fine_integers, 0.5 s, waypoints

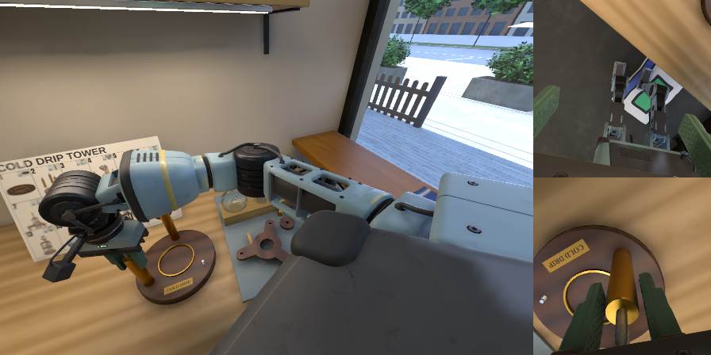R 536 -41 130, 0 0 -100, 69 72 0, 32. L 328 159 404, 0 0 -100, 0 -100 0, 110. Base. Head -50 38. Camera 155 -66 556, 51 -60 -62, -77 -64 0
53645,-4082,12988,-11745,-29137,26,3193,32844,15928,40424,31392,-3,-33,11000,0,0,0,-8743,6632

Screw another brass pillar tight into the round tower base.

53638,-4061,13074,5411,-30944,30,3193,32844,15929,40426,31392,-4,-33,11000,-2,0,0,-8743,6614
